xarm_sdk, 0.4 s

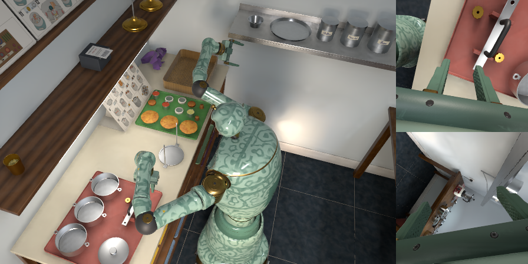R 339 -594 405, -68 -60 -42, 14 -66 73, 110. L 408 298 153, -4 10 -99, 95 31 -1, 40. Base. Camera -158 962 1556, 28 -60 -75, -89 -46 4
right.set_servo_cartesian([339.3, -594.1, 405.5, 119.8, 32.1, -31.2])
right.set_gripper_position(850)
left.set_servo_cartesian([408.0, 297.9, 152.6, -179.6, -6.4, 108.3])
left.set_gripper_position(310)
base.move(0.0, 0.0, 0.0)

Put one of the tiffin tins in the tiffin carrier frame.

right.set_servo_cartesian([339.3, -594.0, 405.5, 119.8, 32.1, -31.2])
left.set_servo_cartesian([423.6, 372.2, 131.1, -179.6, -8.3, 90.2])
